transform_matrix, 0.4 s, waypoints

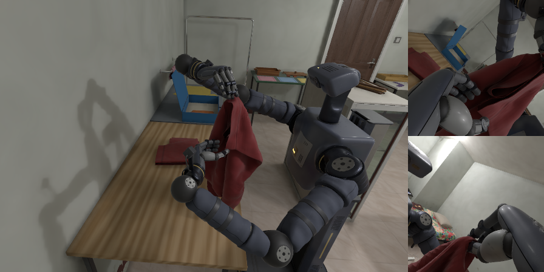R 442 80 1371, -54 46 -71, -54 46 71, 0, tips 18 37 125, 22 52 126, 2 48 125, -12 46 122, -28 49 109. L 473 141 1200, -85 -53 0, -53 85 0, 41, tips 15 -19 124, 21 -75 125, 4 -75 125, -12 -76 122, -27 -78 109. Base. Camera 542 778 1607, -1 -87 -50, -100 -1 4
right matrix: -0.649 -0.538 -0.538 0.442 -0.761 0.456 0.461 0.080 -0.003 0.709 -0.705 1.371; gripper: 0.000; thumb: 0.018 0.037 0.125; index: 0.022 0.052 0.126; middle: 0.002 0.048 0.125; ring: -0.012 0.046 0.122; little: -0.028 0.049 0.109
left matrix: 0.002 -0.531 -0.847 0.473 0.001 0.847 -0.531 0.141 1.000 0.000 0.002 1.200; gripper: 0.041; thumb: 0.015 -0.019 0.124; index: 0.021 -0.075 0.125; middle: 0.004 -0.075 0.125; ring: -0.012 -0.076 0.122; little: -0.027 -0.078 0.109
base: 0.000 0.000 0.000

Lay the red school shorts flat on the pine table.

right matrix: -0.649 -0.538 -0.538 0.442 -0.761 0.457 0.460 0.080 -0.002 0.709 -0.706 1.372; thumb: 0.021 0.081 0.101; index: 0.018 0.026 0.113; middle: 0.005 0.038 0.120; ring: -0.012 0.047 0.122
left matrix: 0.003 -0.533 -0.846 0.440 0.000 0.846 -0.533 0.122 1.000 0.001 0.003 1.201; middle: 0.004 -0.074 0.125
